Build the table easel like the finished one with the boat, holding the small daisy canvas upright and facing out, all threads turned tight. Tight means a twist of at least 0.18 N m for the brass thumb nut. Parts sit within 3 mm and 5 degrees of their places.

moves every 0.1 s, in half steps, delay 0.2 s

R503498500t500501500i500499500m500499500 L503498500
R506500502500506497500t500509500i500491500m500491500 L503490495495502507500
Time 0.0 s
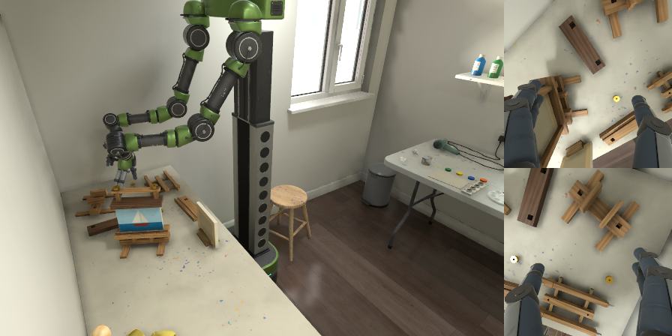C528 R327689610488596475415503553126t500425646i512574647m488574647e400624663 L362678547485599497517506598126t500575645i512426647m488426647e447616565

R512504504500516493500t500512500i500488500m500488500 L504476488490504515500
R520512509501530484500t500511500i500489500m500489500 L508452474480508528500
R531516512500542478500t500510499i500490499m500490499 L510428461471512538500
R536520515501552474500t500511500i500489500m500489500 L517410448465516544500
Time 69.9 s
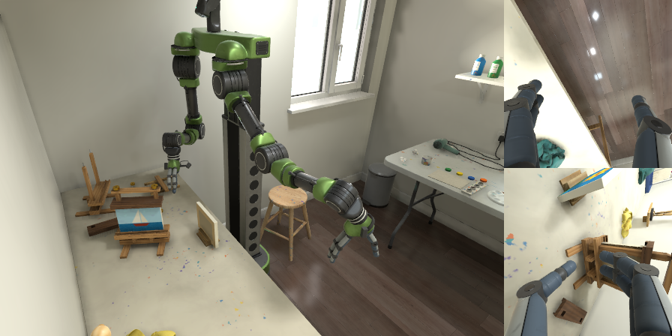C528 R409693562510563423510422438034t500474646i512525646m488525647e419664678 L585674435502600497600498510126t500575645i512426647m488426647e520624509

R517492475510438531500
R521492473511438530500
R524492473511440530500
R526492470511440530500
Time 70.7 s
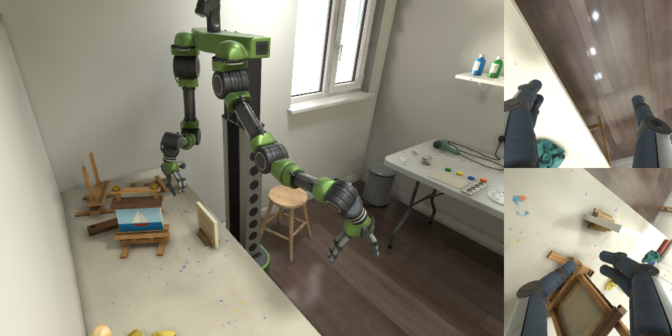C528 R417691552533580450576446464034t500474646i512525646m488525647e416664657 L585674435502600497600498510126t500575645i512426647m488426647e520624509

R549488458513440531500
R555488456513440531500
R559488454514440532500
R567486449513442534500
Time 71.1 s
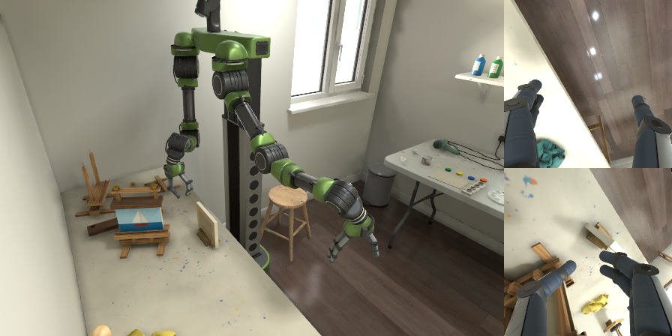C528 R425689545533590470593464492034t500474646i512525646m488525647e418662644 L585674435502600497599498510126t500575645i512426647m488426647e520624509

R574486447513442534500
R582486443512442535500
R586488440512444535500
R583494444510450531500
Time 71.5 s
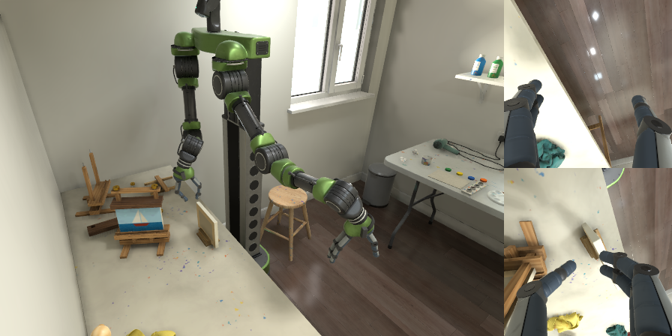C528 R437687536521597489595482525034t500474646i512525646m488525647e424657629 L585674435502600497599498510126t500575645i512426647m488426647e520624509

R575504452508458527500
R552520468506472519500
R529530483502484511500
R510526497
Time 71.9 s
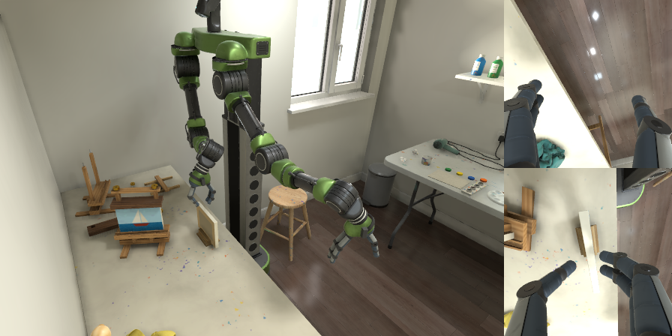C528 R451687526503600499586498552034t500474646i512525646m488525647e434649617 L585674435502600497600498510126t500575645i512426647m488426647e520624509

R502512501
hold
hold
R500500503500500500500
